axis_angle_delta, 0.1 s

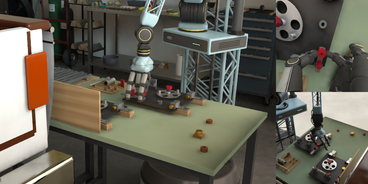R 506 132 72, 0 0 -100, 88 48 0, 23, tips 0 -25 175, 30 95 176, 0 21 177, -30 95 176. Base. Camera 1646 1548 674, -59 -75 -32, -79 61 2

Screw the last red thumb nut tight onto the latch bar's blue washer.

position: 0.0 0.0 0.1; rotation: 0.00 0.01 -1.00 2.7; gripper: 0.8; thumb: 0.0 2.2 -0.9; index: 0.0 0.0 0.0; middle: 0.0 -3.3 -1.5; ring: 0.0 0.0 0.0
base: 0.0 0.0 0.0
